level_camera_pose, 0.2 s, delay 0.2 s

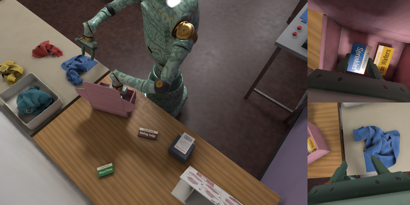R -462 1181 1059, -24 91 -34, -82 0 57, 72. L -231 1274 764, -4 99 -15, -95 1 30, 51. Base. Camera 1334, 0 86 50, 100 0 0
R385795515476591466418500557072 L442819441496599485405501530051 B500500500

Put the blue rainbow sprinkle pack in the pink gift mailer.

L442828441495599485405500530067
